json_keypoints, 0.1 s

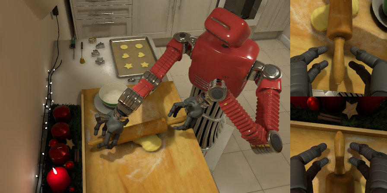R 820 -221 80, 41 -31 -86, -60 -80 0, 47, tips 18 -32 147, 18 31 147, -18 31 146, -18 -31 147. L 556 -20 81, 36 -46 -82, -58 -79 19, 47, tips 18 32 146, 18 -32 147, -18 -31 147, -18 31 147. Camera 1186 181 899, -60 -35 -72, -55 83 6
{"right": {"points": [770.3, -183.6, 183.2, 839.8, -193.9, 80.3, 799.6, -248.0, 80.6], "thumb": [18.5, -32.1, 146.7], "index": [18.4, 31.4, 146.7], "middle": [-18.4, 31.4, 146.4], "ring": [-18.4, -31.4, 146.7]}, "left": {"points": [512.8, 34.9, 178.9, 536.1, -46.3, 87.4, 575.0, 6.8, 74.7], "thumb": [18.3, 31.6, 146.5], "index": [18.4, -31.5, 146.5], "middle": [-18.4, -31.2, 146.9], "ring": [-18.4, 31.3, 146.5]}}

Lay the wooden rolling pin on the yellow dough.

{"right": {"points": [767.2, -181.2, 210.0, 840.5, -186.3, 107.0, 792.5, -250.8, 107.4], "thumb": [18.5, -37.8, 146.7], "index": [18.4, 37.8, 146.7], "middle": [-18.4, 37.7, 146.4], "ring": [-18.4, -37.7, 146.7]}, "left": {"points": [511.5, 41.7, 205.7, 531.1, -44.5, 115.3, 577.4, 18.7, 100.3], "thumb": [18.3, 37.3, 146.5], "index": [18.4, -37.7, 146.5], "middle": [-18.4, -37.7, 146.9], "ring": [-18.4, 37.5, 146.5]}}
